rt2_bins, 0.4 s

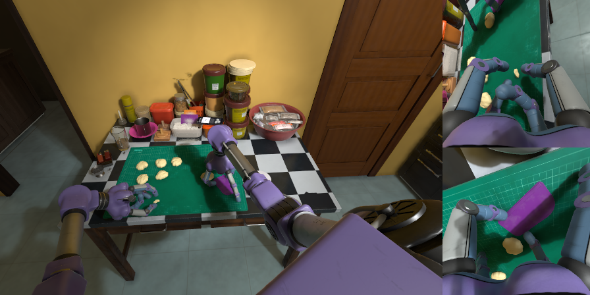R 637 -423 10, 1 -1 -100, 4 100 -1, 56, tips 0 -38 169, 139 0 163, 0 37 168, -138 0 165. L 689 -102 40, 3 -77 -64, -100 -4 0, 36, tips 0 27 179, 35 0 179, 0 -28 179, 26 0 114. Camera 89 -48 779, 63 -43 -65, -57 -82 0

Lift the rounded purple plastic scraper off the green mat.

0 129 130 137 128 128 128 203 128 131 128 120 128 133 127 124 127 132 128 131 128 128 128 128 128 128 208 128 128 128 128 128 128 128 128 128 128 128 128
